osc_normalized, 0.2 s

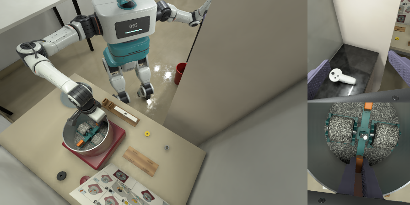R 518 -355 929, -1 0 -100, -87 -49 1, 13. L 393 392 1137, 72 -46 -52, -50 -86 6, 128. Base. Camera 854 -280 1627, -40 29 -87, 45 89 8

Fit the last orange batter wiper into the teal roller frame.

[-0.006, 0.001, -0.048, 0.000, 0.000, 0.000, 1.00, 0.000, 0.000, 0.000, 0.000, 0.000, 0.000, -1.00, 0.000, 0.000, 0.000]
